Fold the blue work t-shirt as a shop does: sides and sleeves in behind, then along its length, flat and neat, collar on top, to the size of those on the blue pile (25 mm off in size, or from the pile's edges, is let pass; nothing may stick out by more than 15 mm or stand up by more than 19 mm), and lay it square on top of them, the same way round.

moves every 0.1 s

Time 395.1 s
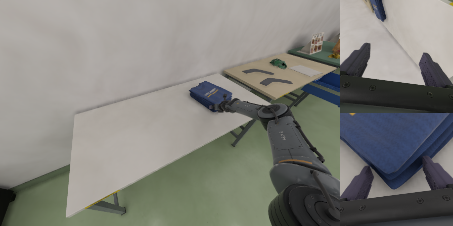C546 R604674437501571571600500499094e605584324 L407595246549542576438579496094e401593128 E457546

R500500504
hold
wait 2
R500500502
R501500504
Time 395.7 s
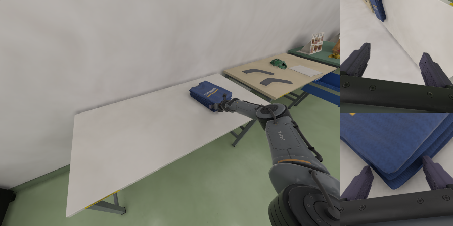C546 R604674438501571571600500499094e604584324 L407595246549542576438579496094e401593128 E457546

R501500507
R501500508
R500500507
R500500506
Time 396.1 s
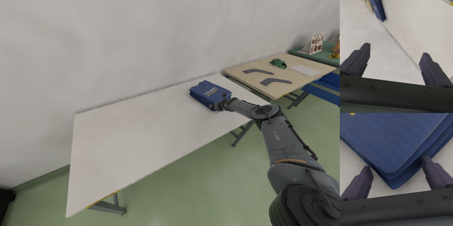C546 R604674440501571571600500499094e600587326 L407595246549542576438579496094e401593128 E457546

R501500506
R501500505
R500500503
hold
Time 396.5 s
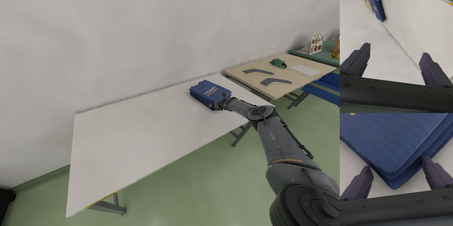C546 R604674442501571571600500499094e598588326 L407595246549542576438579496094e401593128 E457546

hold
hold
R500500497
R500500493
R501500490
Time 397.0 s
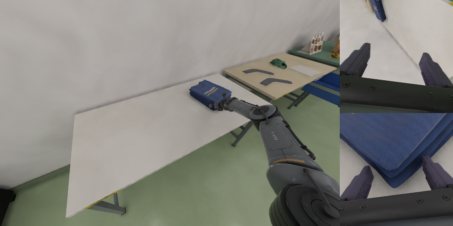C546 R604674441501571571600500499094e600587326 L407595246549542576438579497094e401593128 E457546

R501500489
R500501488
R499500487
R500500485
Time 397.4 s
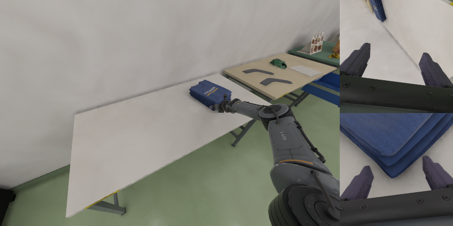C546 R604674435501570571600500499094e607583323 L407595246549542576438579497094e401593128 E457546

R500499485
R500497485
R500493485
R500486485
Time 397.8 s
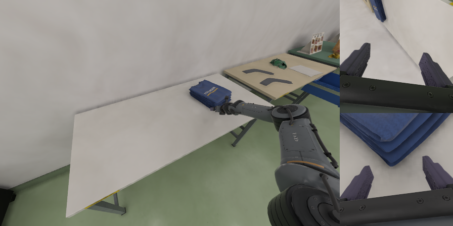C546 R604673429501570571600500499094e615580318 L407595246549542576438579497094e401593128 E457546

R500480485
R500477486501500500500
R500476488502500500500
R500477490504500500500
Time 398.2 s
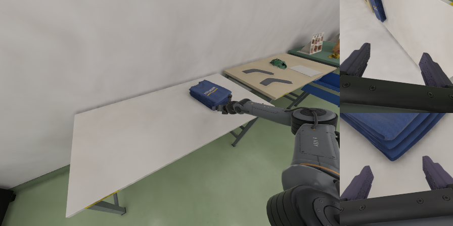C546 R604663422501569572600500499094e625577310 L407595246549542576438579497094e401593128 E457546

R500477491507500500500
R499476492508500500500
R500477493508500500500
R500477496508500500500
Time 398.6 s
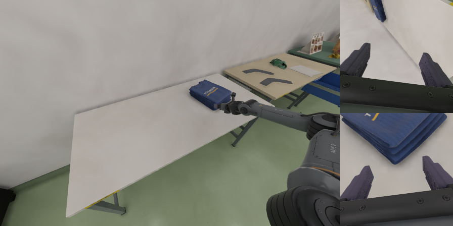C546 R604652419501561579600499499094e632576302 L407595246549542576438579496094e401593128 E457546

R500478496507500500500
R500481497506500500500
R500484498504500500500
R500490499502500500500
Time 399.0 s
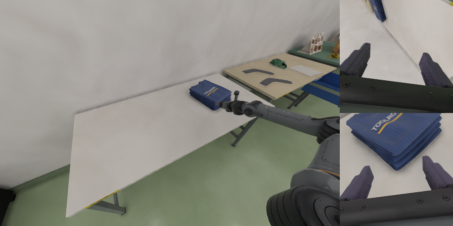C546 R604644417502554584600499498094e636575297 L407595246549542576438579496094e401593128 E457546

R500497500
hold
hold
R500498494
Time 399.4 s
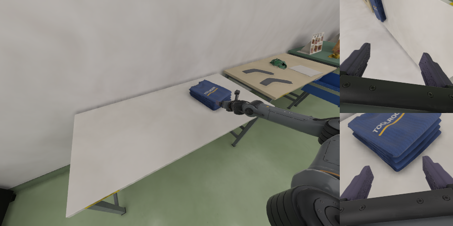C546 R604643417502553585600500498094e636575296 L407595246549542576438579497094e401593128 E457546

R500496487499500500500
R500495482498500500500
R500493480498500500500
R499493477498500500500
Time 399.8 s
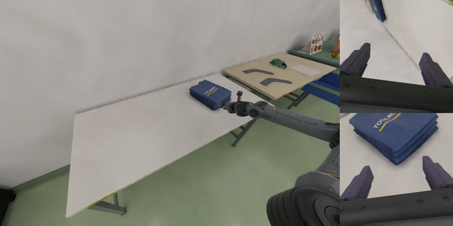C546 R604640409502555583600499498094e640574291 L407595246549542576438579497094e401593128 E457546

R499492476497500500500
R500492474497500500500e510500479
R500491474497500501500e509501478
R499491473497500501500e510499479
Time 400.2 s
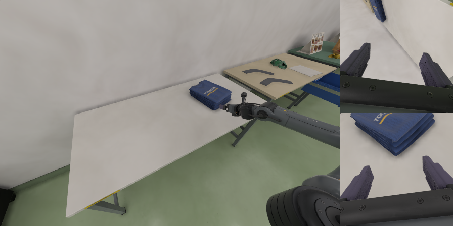C546 R604636397501559581600500498094e644573281 L407595246549542576438579496094e401593128 E457546

R499491473497500500500e509498480
R499491474497500500500
R499492476
R500493478498500500500
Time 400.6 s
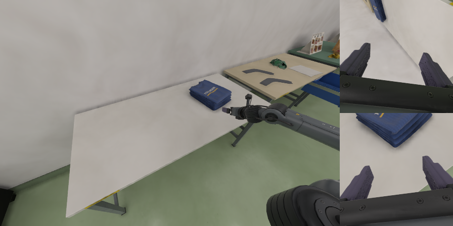C546 R603633386501561579600500498094e647572272 L407595246549542576438579497094e401593128 E457546

R500494479497500500500
R499494482
R499496485498500500500
R500497492
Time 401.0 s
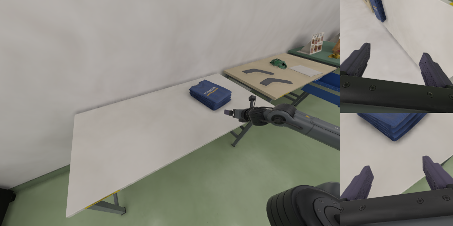C546 R603630378501564577600500498094e649571267 L407595246549542576438579496094e401593128 E457546

R500499498
hold
hold
R501503509501500500496e500505506
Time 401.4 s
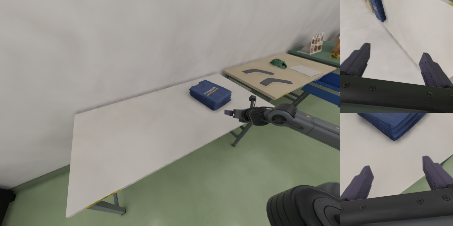C546 R603630379501564577600500498094e649570266 L407595246549542576438579496094e401593128 E457546

R503505519501501500490
R504506525502503500500
R504507529502504499483
R504509532502504499500
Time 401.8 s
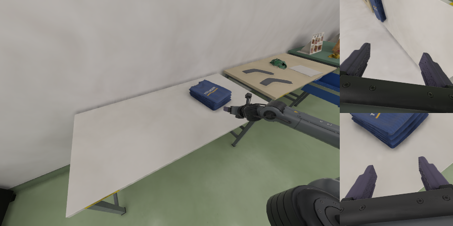C546 R605633390505562578600499494077e647572275 L407595246549542576438579496094e401593128 E457546

R505509534503504500489
R506509536503504500500e489506527
R506510537503504500493
R505510538503504500500
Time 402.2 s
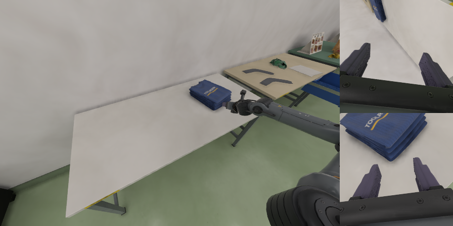C546 R607638407510559580599500488062e641573287 L407595246549542576438579496094e401593128 E457546

R505510539503504499493
R505510538503504499500
R505509535503504500494
R505509532503504500500
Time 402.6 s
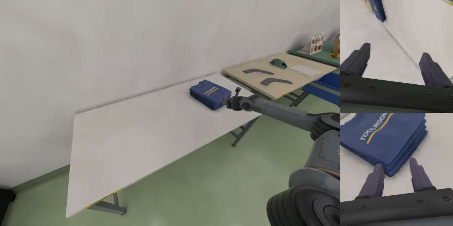C546 R610642423515555582598500482049e633574301 L407595246549542576438579496094e401593128 E457546

R504508530502504499496
R503506526502503499500
R503505521502502500500
R503503511
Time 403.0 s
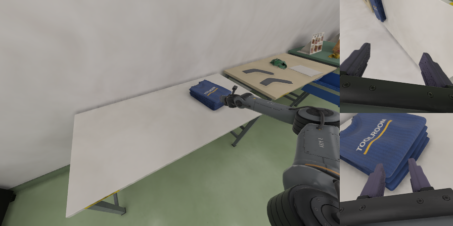C546 R611645433519553583598500478045e625576310 L407595246549542576438579496094e401593128 E457546

R501501503
hold
hold
hold
L500501500
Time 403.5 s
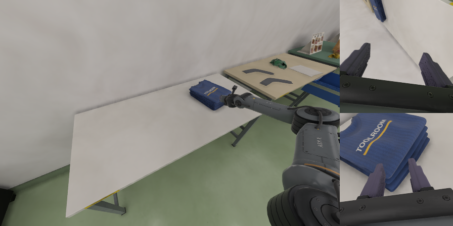C546 R611645434519553583598500478045e624576311 L407595246549542576438579497094e401593128 E457546

L500503500
Re502505498 L500506500e500505499
Re503509497 L500508500e500509500
Re503510497 L500509500e500511500
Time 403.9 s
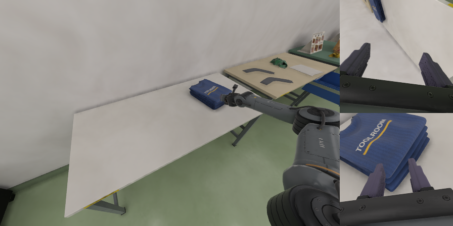C546 R611642434519553583598500478045e625575310 L407595246549542576438579497094e401593128 E457546

Re503510497 L500510500e500512500
R500499500e504512496 L500514500e500514500
Re504514496 L500516500e500516500
Re504516496 L500517500e500517500
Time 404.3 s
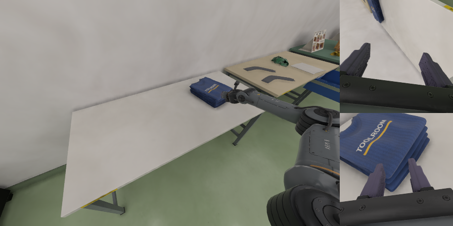C546 R611635433519553583598500478045e626574309 L407595246549542576438579497094e401592128 E457546

Re503518496 L500518500e500518500
Re503519497 L500519500e500519500
Re503519497 L500520500e500521500
Re503520497 L500521500e500522500
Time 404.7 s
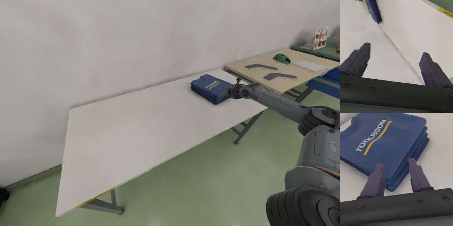C546 R611626433519553583598500478045e628573307 L407595246549542576438579497094e401592128 E457546

Re502521498 L500521500e500522500
Re501521498 L500522500e500522500
Re501521499 L500522500e501522500
Re500519499 L500522500e501521499
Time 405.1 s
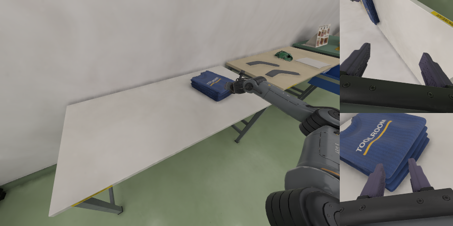C546 R611617434519553583598500478045e629573306 L407595246549542576438579497094e401592128 E457546

Re500519500 L500521500e500521499
Re500521500 L500520500e500522500
Re499520501 L500519500e500521500
Re499518501 L500519500e500519500
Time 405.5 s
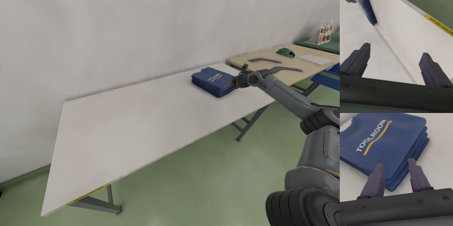C546 R611607434519553583598500478045e629572306 L407595246549542576438579497094e401592128 E457546

Re499517502 L500518500e500518500
Re498515502 L500516500e501516500
R500501500e498513502 L500514500e501514500
Re499511502 L500513500e500512500
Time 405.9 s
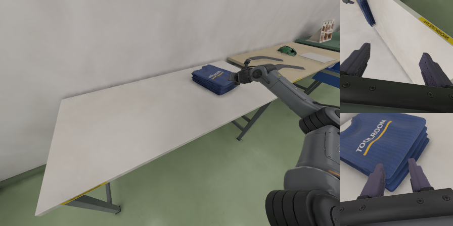C546 R611601434519553583598500478045e628572307 L407595246549542576438579497094e401593128 E457546

Re499510501 L500511501e500511500
Re499508501 L500508500e500509500
L500506500e500506500
R500501500 L500505500e500504500
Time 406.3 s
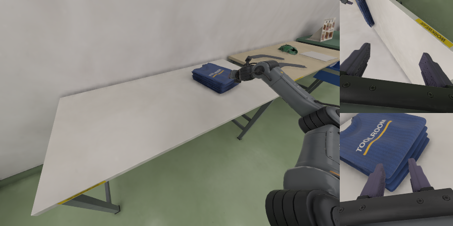C546 R611597434519553583598500478045e628572307 L407595246549542576438579497094e401593128 E457546

hold
hold
hold
R502501508500501500497
R504501517501501500493
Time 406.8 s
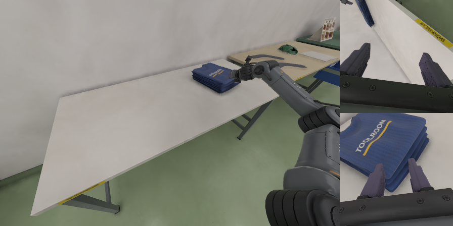C546 R612597435519553583597500477045e627572308 L407595246549542576438579496094e401593128 E457546

R505502522
R506503524501500500489
R506505525501501499500
R506507525501501499496
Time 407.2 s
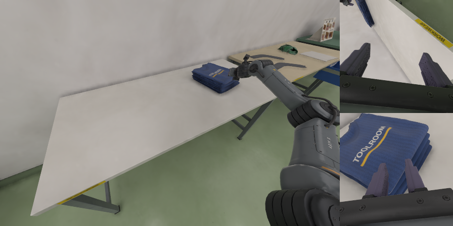C546 R614599445520552583597500477033e620571315 L407595246549542576438579496094e401593128 E457546

R506508525501501500500
R507509524501501500495
R507510523501501500500
R506511521501501500500
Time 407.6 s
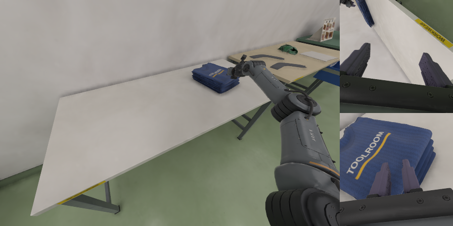C546 R617603456521551584597500475024e608570323 L407595246549542576438579496094e401593128 E457546

R505512518501501500500 L500500500
R505512514
R503509509
R501506505500500499497
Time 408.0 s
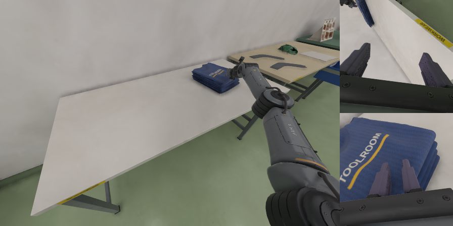C546 R619608462522550584597500475024e594571329 L407595246549542576438579496094e401593128 E457546

R501504502
R501509502501501500500
R502512502
R501506502e478505506
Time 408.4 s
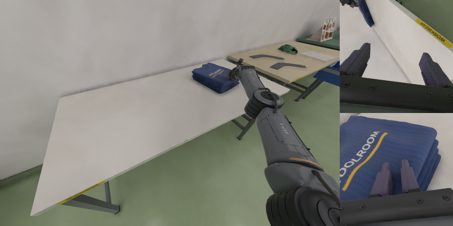C546 R620611463522549584597500474021e588574331 L407595246549542576438579496094e401593128 E457546

R500497502e484500504
R499495502499500500500e492502502
Re496503501
Re497504501
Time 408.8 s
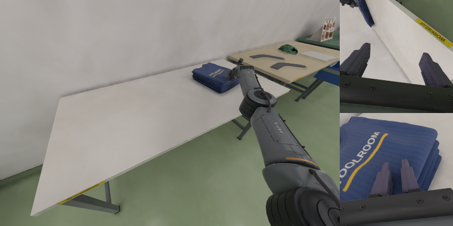C546 R620610464522549584597500474021e584573332 L407595246549542576438579497094e401593128 E457546

Re497504501
R499500500500500500500
R500500500
R499502501
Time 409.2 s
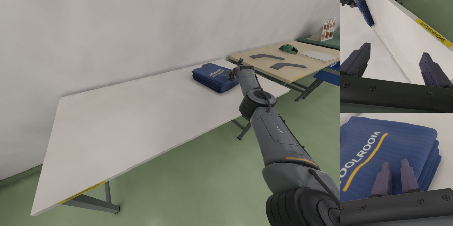C546 R620610464522549584597500474021e584573332 L407595246549542576438579497094e401593128 E457546

R496506501501500500500e487504504
R495509500e479506503
R493511500e486507502
R496510500
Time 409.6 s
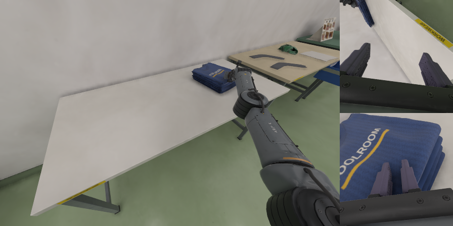C546 R618613464522548585597501474021e579575333 L407595246549542576438579496094e401593128 E457546

R499509500
R501508500
R500507499
R500507498
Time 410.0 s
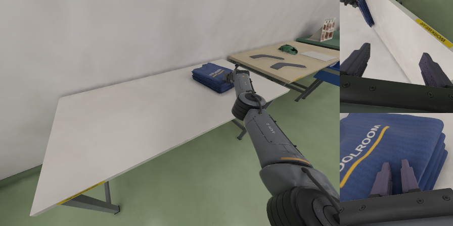C545 R617616464522548585597501474021e578577333 L407595246549542576438579497094e401593128 E457546

R500507498
hold
hold
R499507498
hold
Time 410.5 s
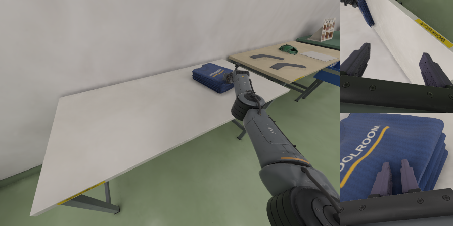C545 R617616464522547585597501474021e578577333 L407595246549542576438579497094e401593128 E457546

hold
hold
R500504498
R500500498
R500495498
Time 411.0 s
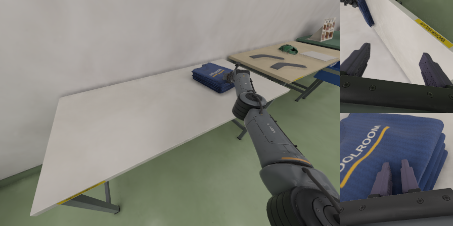C546 R617615464522548585597501474021e579577333 L407595246549542576438579497094e401593128 E457546

R500490499
R500486500
R500484500
R500485500
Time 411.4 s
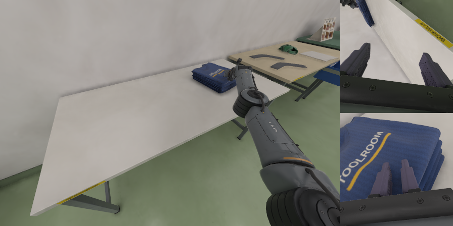C546 R617609464522548585597500474021e578573333 L407595246549542576438579497094e401593128 E457546

R500489500
R501494500
R500498500
hold
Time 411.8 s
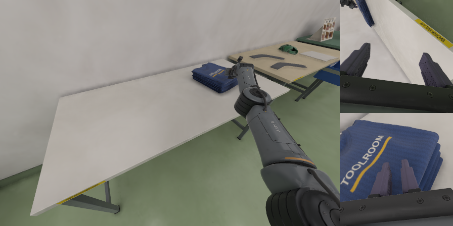C546 R617607464522548585597500474021e579572333 L407595246549542576438579497094e401593128 E457546

hold
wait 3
R499500500
hold
hold
